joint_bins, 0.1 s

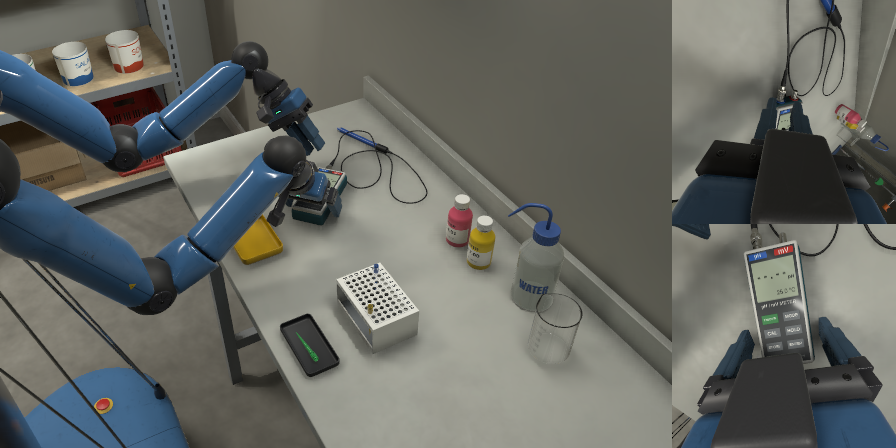R joints -11 23 98 15 -95 -27, 620 -51 23, 37 34 -87, 68 -74 0, 94. L joints -5 32 89 23 -94 55, 681 73 71, 39 -43 -82, 55 -60 58, 22. Torso joints 590. Camera 188 -1046 912, 33 68 -66, 89 -46 -3

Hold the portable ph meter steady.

128 128 127 128 128 128 146 128 128 128 128 128 128 61 128
